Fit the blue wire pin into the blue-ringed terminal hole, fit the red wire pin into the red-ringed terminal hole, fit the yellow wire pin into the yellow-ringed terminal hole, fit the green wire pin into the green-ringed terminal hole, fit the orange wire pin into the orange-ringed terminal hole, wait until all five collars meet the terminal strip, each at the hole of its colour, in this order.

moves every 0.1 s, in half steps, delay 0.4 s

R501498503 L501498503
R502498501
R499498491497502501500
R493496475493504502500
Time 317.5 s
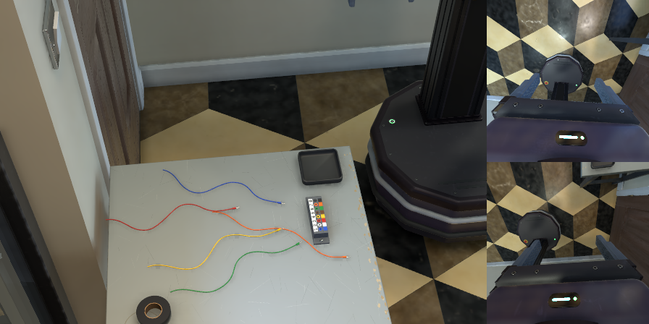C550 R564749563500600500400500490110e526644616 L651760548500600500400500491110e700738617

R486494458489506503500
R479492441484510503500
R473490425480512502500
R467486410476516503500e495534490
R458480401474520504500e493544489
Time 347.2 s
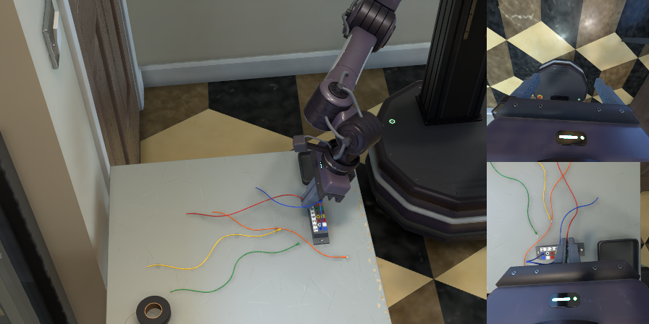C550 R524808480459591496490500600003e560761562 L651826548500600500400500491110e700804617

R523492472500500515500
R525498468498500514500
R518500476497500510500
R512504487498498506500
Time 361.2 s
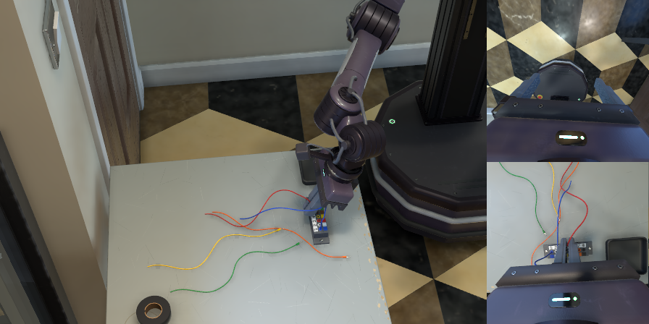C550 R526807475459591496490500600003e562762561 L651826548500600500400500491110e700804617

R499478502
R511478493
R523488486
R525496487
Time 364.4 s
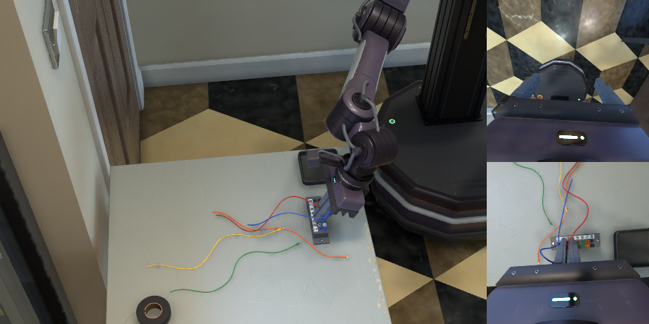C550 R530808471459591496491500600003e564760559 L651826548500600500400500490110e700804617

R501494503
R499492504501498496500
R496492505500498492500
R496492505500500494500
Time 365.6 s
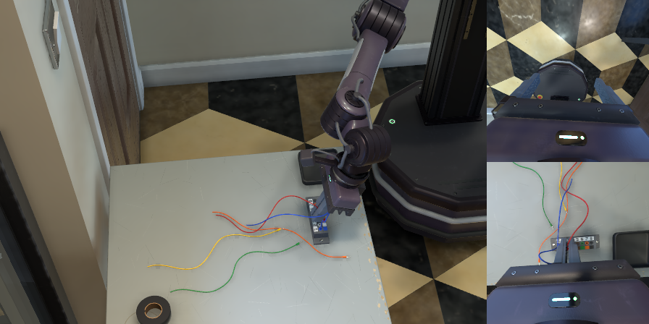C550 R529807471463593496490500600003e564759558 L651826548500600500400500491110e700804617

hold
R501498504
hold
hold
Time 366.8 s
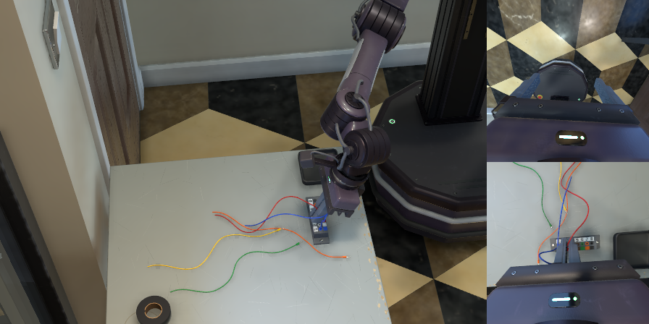C550 R529808471463593496490500600003e564759558 L651826548500600500400500491110e700804617

R503504503
hold
hold
R503500503500500500514
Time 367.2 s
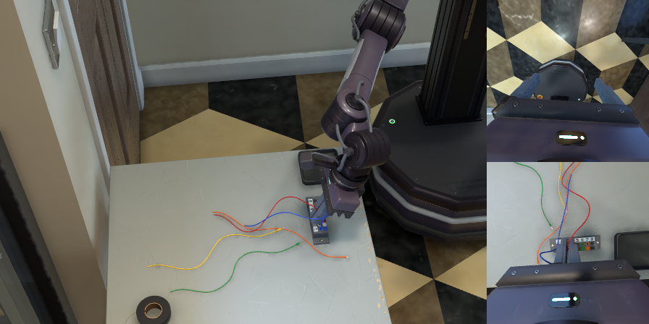C550 R529809471463593496490500600003e564759558 L651826548500600500400500491110e700804617

R503498503500500500509
hold
hold
hold
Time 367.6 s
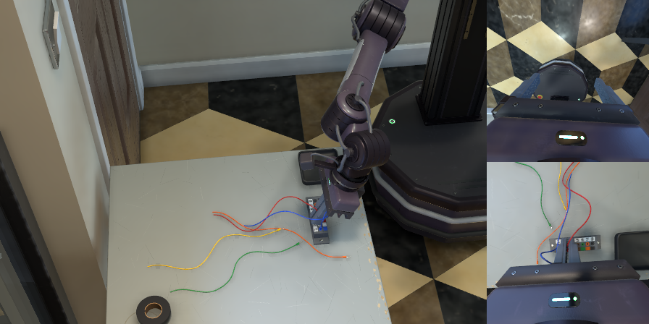C550 R529809471463593496490500600003e564759558 L651826548500600500400500490110e700804617

hold
hold
R503496503
R503492503
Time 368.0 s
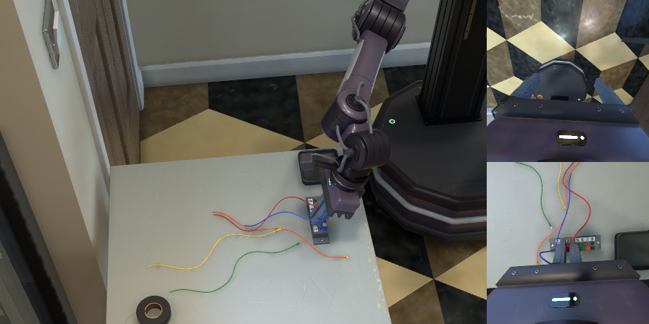C550 R529809471463593497490500600012e564759558 L651826548500600500400500490110e700804617

R503488503
hold
R503494505
hold
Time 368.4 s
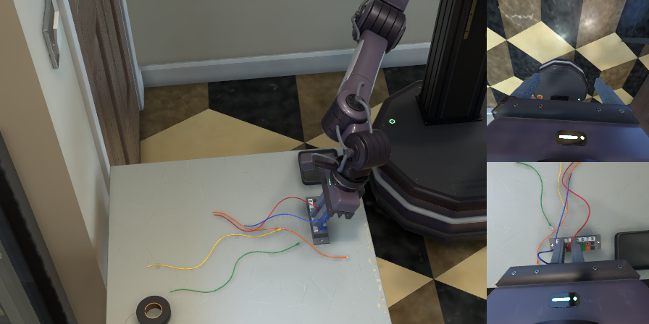C550 R529809471463593497490500600012e564759558 L651826548500600500400500491110e700804617

hold
R501496504500500500496
hold
hold
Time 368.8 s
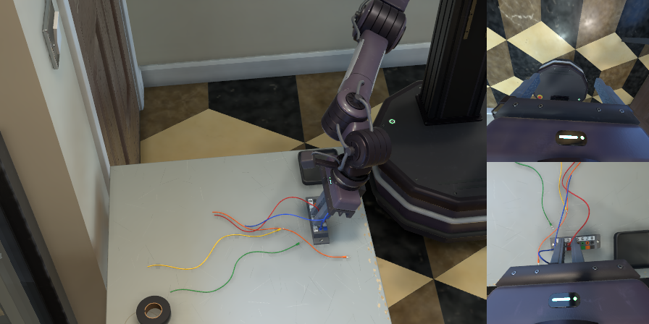C550 R529808471463593496490500600012e564759558 L651826548500600500400500491110e700804617

R503498503
R503498503500500500497
hold
hold
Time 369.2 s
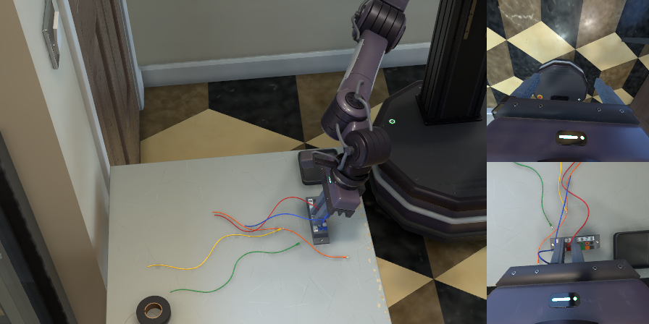C550 R529808471463593497490500600008e564759558 L651826548500600500400500491110e700804617

hold
R503498503
R503500503498500499504
R503502503
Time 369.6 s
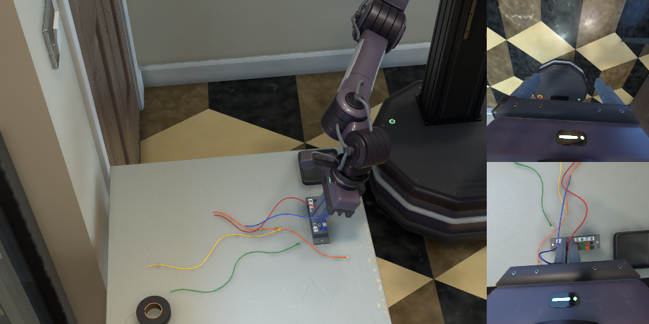C550 R529808471463593497490500600003e564759558 L651826548500600500400500491110e700804617

R503504503500500500500
R503506503
R503506503
hold
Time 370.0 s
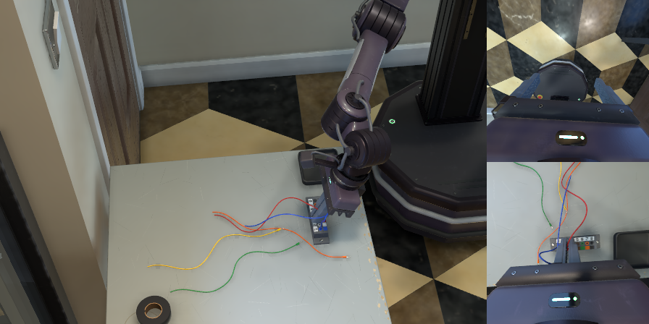C550 R529808471463593496490500600003e564759558 L651826548500600500400500491110e700804617

hold
hold
hold
R503500503
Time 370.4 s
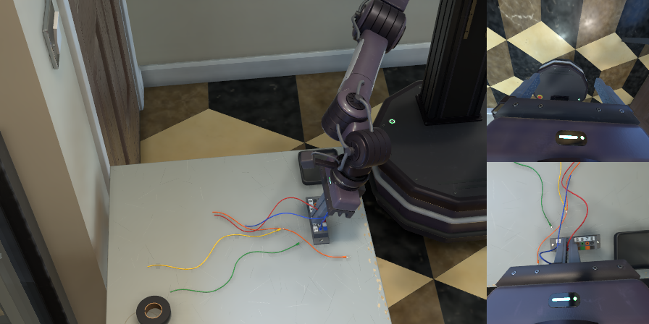C550 R529808471463593496490500600003e564759558 L651826548500600500400500490110e700804617

R503498503
R503496503
hold
hold
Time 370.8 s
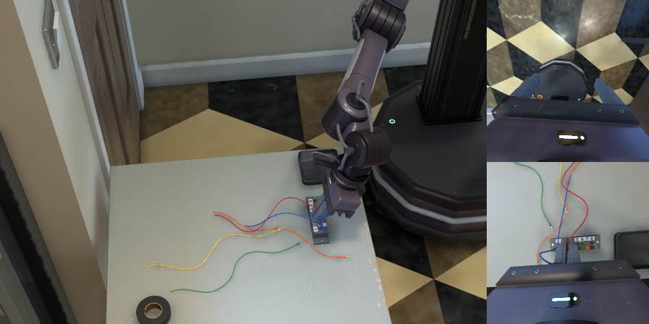C550 R529808471463593496490500600003e564759558 L651826548500600500400500490110e700804617

R503496503498500499514
R503496503500500500509
R503496503500500500500
hold
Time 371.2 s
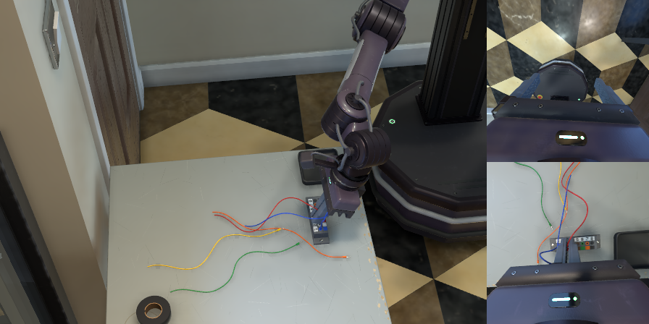C550 R529808471463593497490500600003e564759558 L651826548500600500400500491110e700804617

hold
hold
hold
hold
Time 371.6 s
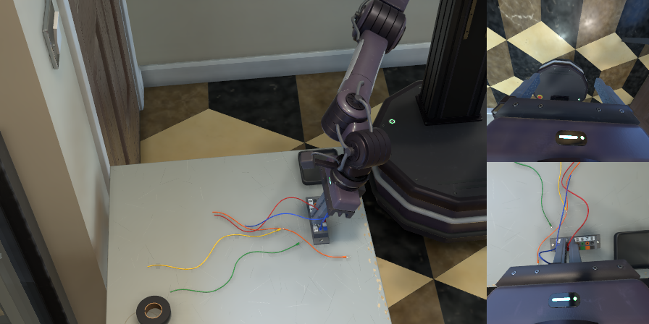C550 R529808471463593496490500600017e564759558 L651826548500600500400500490110e700804617

hold
hold
R506474506500498500500e499488496
R508448507500496500500
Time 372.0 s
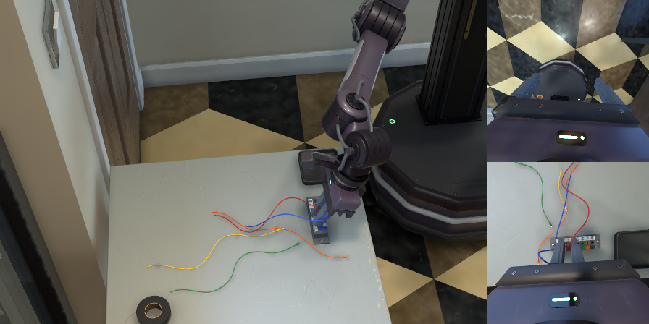C550 R529808471463593496490500600012e564759558 L651826548500600500400500490110e700804617

R502426513499490502500
R490422524499482502500
R465440539499480502500
R442470553499480502500
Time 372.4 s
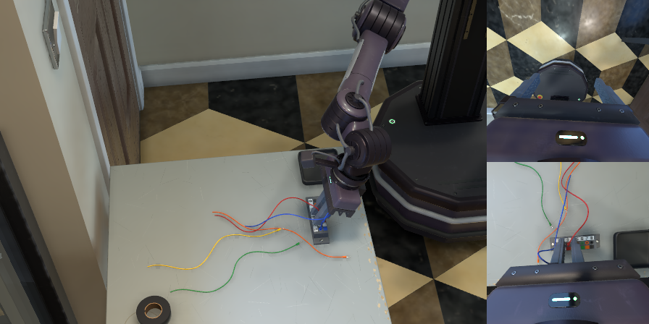C550 R530805471463593496489500599012e564758558 L651826548500600500400500491110e700804617

R428500555501480503500
R427522546501482503500
R439538529499484502500
R453546515499486502500
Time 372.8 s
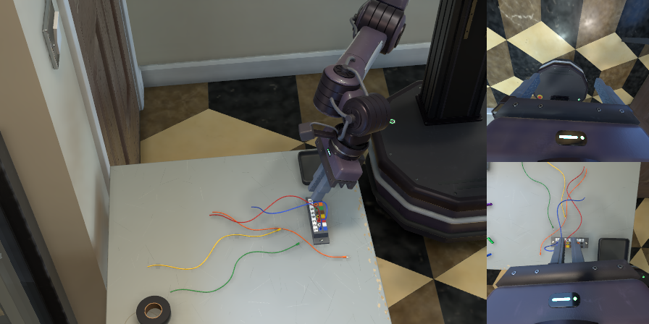C550 R525791477463592490477501597012e563762561 L651826548500600500400500490110e700804617

R469542507499488502500
R480530502499492502500
R491514501
hold
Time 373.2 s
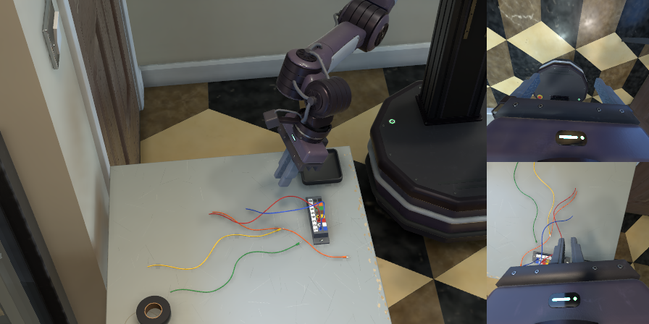C550 R509798485463592485464500593012e553764569 L651826548500600500400500491110e700804617

hold
hold
hold
R511518505500500500508
